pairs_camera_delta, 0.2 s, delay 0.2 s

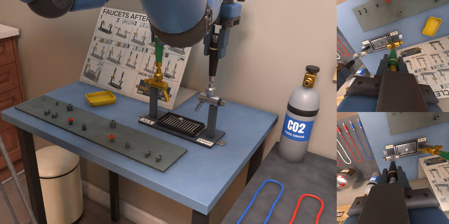R 119 -156 873, -4 89 46, -83 -29 47, 27. L -25 -204 952, -4 89 46, -50 -42 76, 27. Base. Camera 1360, 4 -89 -46

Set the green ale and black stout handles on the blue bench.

R: position x=+6 y=-17 z=-19 rotation rx=+5.9 ry=+16.2 rz=+6.8 grip=-27 | L: position x=-6 y=-29 z=-12 rotation rx=+5.8 ry=+14.4 rz=+2.3 grip=-27 | base forward=+0 left=+0 turn_left=+0.0
